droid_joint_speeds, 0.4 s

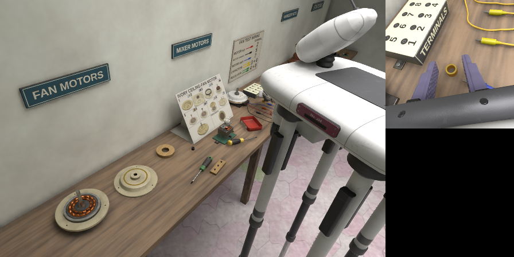R joints 65 65 -72 59 -157 43 45, 906 -497 57, 66 -53 -53, -63 -78 0, 38. Torso joints 647. Base. Camera -371 747 919, 73 -38 -57, -43 -90 5

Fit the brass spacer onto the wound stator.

[-0.16, -0.02, 0.02, -0.33, -0.02, -0.21, 0.00, 0.65, 0.000, 0.000, 0.000, 0.000]
